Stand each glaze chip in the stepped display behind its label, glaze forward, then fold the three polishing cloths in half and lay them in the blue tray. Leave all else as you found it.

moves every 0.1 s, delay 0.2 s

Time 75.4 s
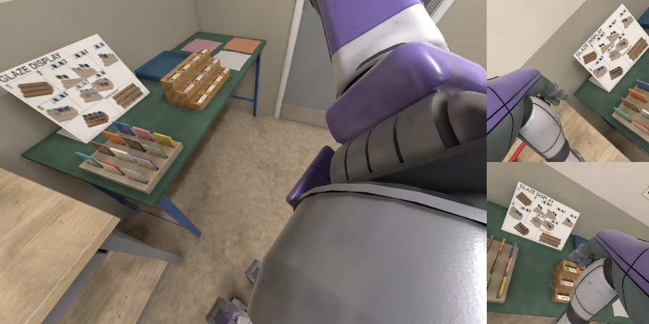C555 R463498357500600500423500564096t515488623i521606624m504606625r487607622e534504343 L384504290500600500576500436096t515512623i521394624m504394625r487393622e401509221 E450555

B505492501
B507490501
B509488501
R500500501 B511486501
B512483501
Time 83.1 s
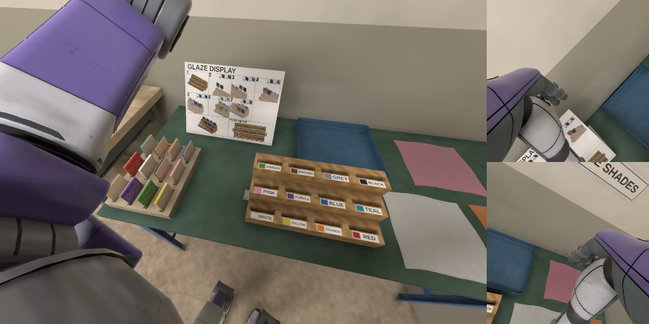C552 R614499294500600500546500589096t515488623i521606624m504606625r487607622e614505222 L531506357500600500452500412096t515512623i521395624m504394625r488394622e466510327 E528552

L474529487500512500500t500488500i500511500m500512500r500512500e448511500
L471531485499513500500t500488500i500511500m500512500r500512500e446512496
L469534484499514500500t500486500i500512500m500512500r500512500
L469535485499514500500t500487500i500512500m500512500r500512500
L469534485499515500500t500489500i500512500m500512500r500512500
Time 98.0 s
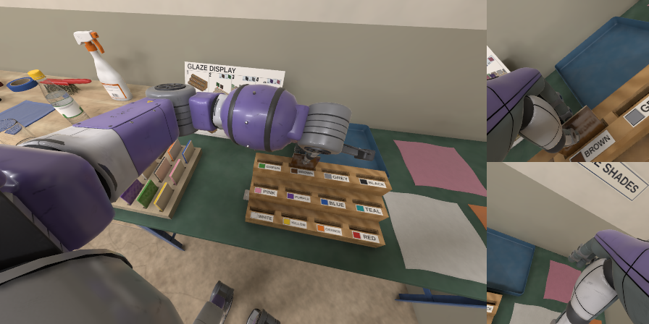C552 R614499294500600500546500589096t515488623i521606624m504606625r487607622e614505222 L546590327502600503467503406004t515465625i519444626m503446625r487449622e464549325 E528552

Lt500502500i499498500m500497500r500497500
Lt500508500i500492499m500491500r500489500
Lt500512500i502487500m500486500r500484500
Lt500509500i502489500
Li502494500r500492500
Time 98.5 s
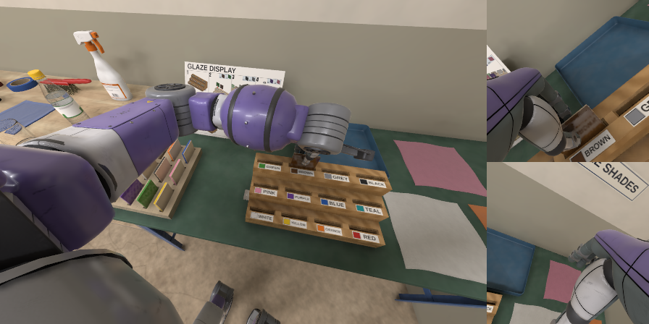C552 R614499294500600500546500589096t515488623i521606624m504606625r487607622e614505222 L546590327502600503467503406016t515470625i518439625m503439625r487440622e464549325 E528552

hold
Lm501500500
hold
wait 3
L500493500
L500484500
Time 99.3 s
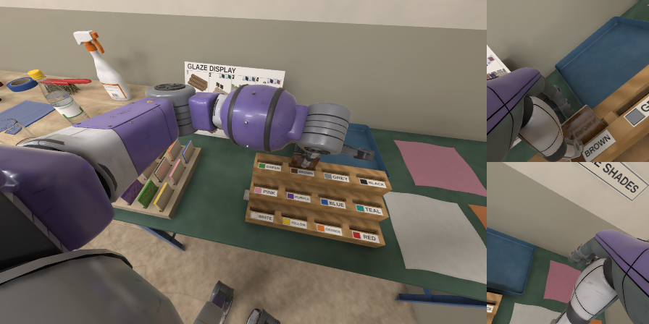C552 R614499294500600500546500589096t515488623i521606624m504606625r487607622e614505222 L546590327502600503467503406032t515477625i521430625m504430625r487429622e464549325 E528552

L499475500
L494472501499498500500
L479480504499492501500
L463493507500488501500e475489504
L455500508500485500500e466479506
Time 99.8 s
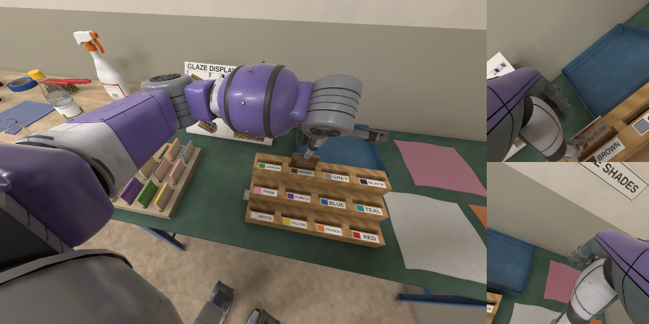C552 R614499294500600500546500589096t515488623i521606624m504606625r487607622e614505222 L543580327502600502470503405032t515477625i521430625m504430625r487429622e464545327 E528552

L453502508499484500500e465474504
L454503508499485501500e465478501
L454503508499485501500e465479498
L454504508499485501500e465488496
L455503508499485500500e465496493
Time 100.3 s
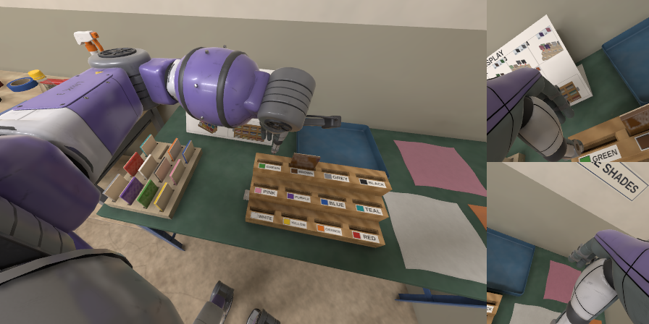C552 R614499294500600500546500589096t515488623i521606624m504606625r487607622e614505222 L518580331502600502497502400032t515477625i521430625m504430625r487429622e447535328 E528552

L455504508499485500500e465500490
L454503508499484501500e464500488
L454503508499485501500e466501485
L453503508500485501500e464499483
L454504508500485501500e466497482
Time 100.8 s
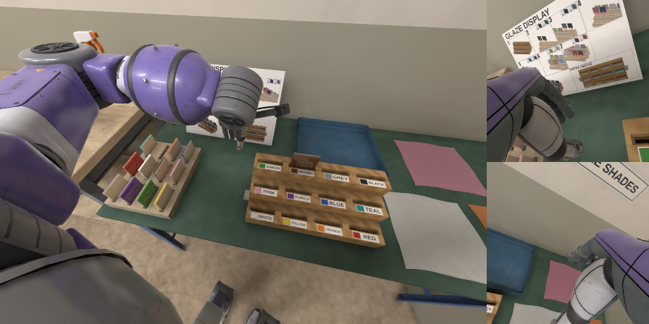C552 R614499294500600500546500589096t515488623i521606624m504606625r487607622e614505222 L493582336501600500527500404032t515477625i521430625m504430625r487429622e427532324 E528552

L454504508499484501500
L456503506499484500500
L457505503499485501500
L460507495499484502500
L466509486498484502500
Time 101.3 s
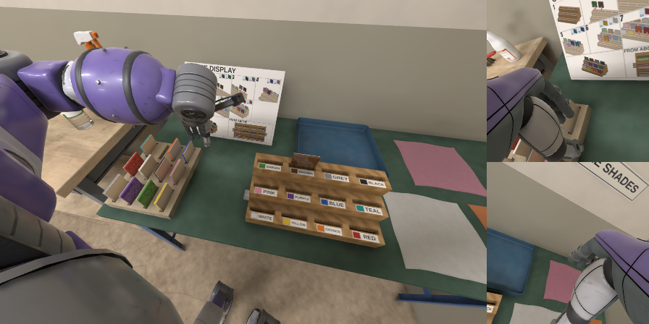C552 R614499294500600500546500589096t515488623i521606624m504606625r487607622e614505222 L467584339501600500554499416032t515477625i521430625m504430625r487429622e408531313 E528552

L468510481497484502500
L470511480497484502500
L470511480498484502500
L469511480498483502500
L468510480497483502500
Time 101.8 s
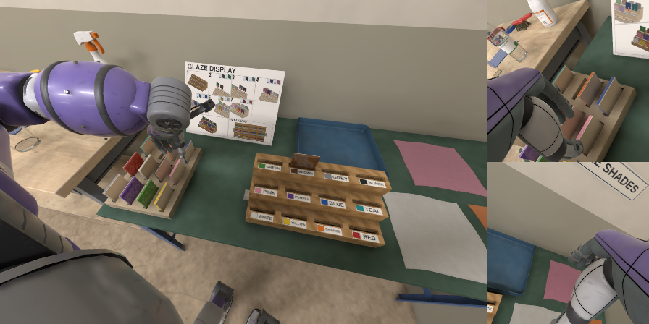C552 R614499294500600500546500589096t515488623i521606624m504606625r487607622e614505222 L449589331498600495577498436032t515477625i521430625m504430625r487429622e397531303 E528552

L468510480497483502500
L469511480497484502500
L470511480497484502500
L472511482497485502500
L475512484498487501500
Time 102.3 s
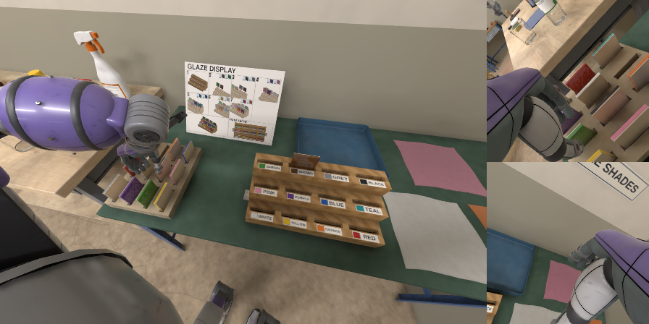C552 R614499294500600500546500589096t515488623i521606624m504606625r487607622e614505222 L431595319497599490593499464032t515477625i521430625m504430625r487429622e389529292 E528552

L484516489499491501500
L491521494499496501500
L497520499
L500515500500499500500
L500508500
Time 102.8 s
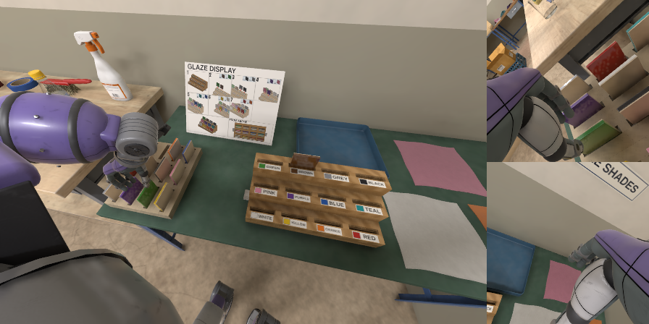C552 R614499294500600500546500589096t515488623i521606624m504606625r487607622e614505222 L422604313498599486598500481032t515477625i521430625m504430625r487429622e386527286 E528552

hold
L500500500
hold
L500501500
L500505500
L500510499500501500500
L500514499
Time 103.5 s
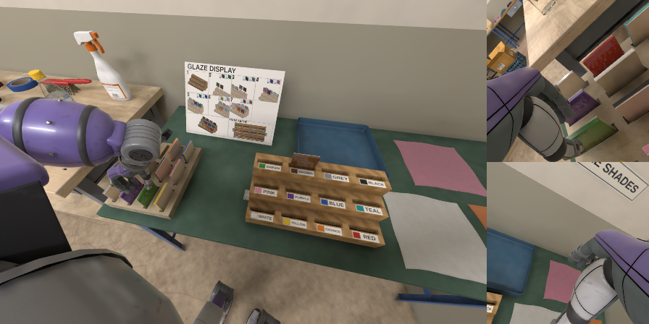C552 R614499294500600500546500589096t515488623i521606624m504606625r487607622e614505222 L422607313498599486598500481032t515477625i521430625m504430625r487429622e386528288 E528552

L500515500
L500514500
L500511500
L500505500
hold
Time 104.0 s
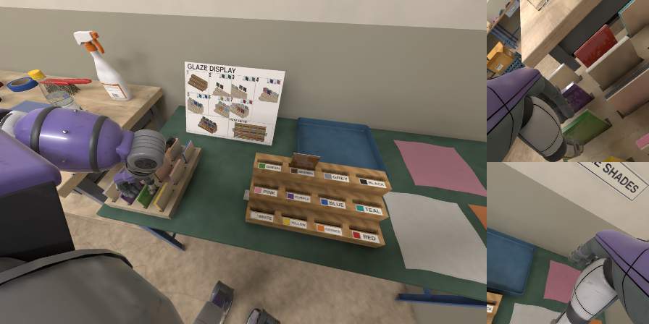C552 R614499294500600500546500589096t515488623i521606624m504606625r487607622e614505222 L422614313498599486598500481032t515477625i521430625m504430625r487429622e388530290 E528552

L500500500
hold
Lt500496500i500503500m500503500r500504500
Lt500494500i500505500m500505500r500506500
Lr500506500
Lt500495500i500505500m500505500r500506500
